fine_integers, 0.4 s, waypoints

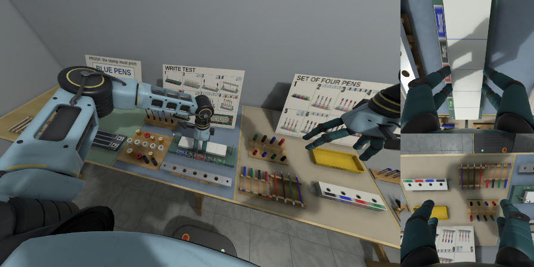R 435 -292 255, 0 0 -100, 0 100 0, 112, tips 19 -66 131, 19 66 131, -19 66 131, -19 -66 131. L 480 104 51, -1 -1 -100, 100 0 -1, 50, tips 19 33 130, 19 -34 131, -19 -34 131, -19 33 131. Base. Head 15 50. Camera 128 19 568, 62 17 -77, 26 -97 0
43522,-29248,25463,-5,-31396,-11,11170,1860,-6587,13115,1857,6577,13118,-1857,6574,13119,-1857,-6572,13120,47998,10387,5147,22202,22197,-174,5036,1858,3275,13036,1857,-3381,13108,-1857,-3368,13112,-1857,3301,13093,0,0,0,2631,8711

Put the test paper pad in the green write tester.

43494,-29223,25476,-10,-31401,-6,11170,1860,-6583,13117,1857,6567,13123,-1857,6567,13123,-1857,-6567,13123,47998,10387,3947,22177,22160,-69,3545,1857,2076,12825,1857,-1428,12649,-1857,-1416,12649,-1857,1533,12680,-3,-69,0,2627,8698
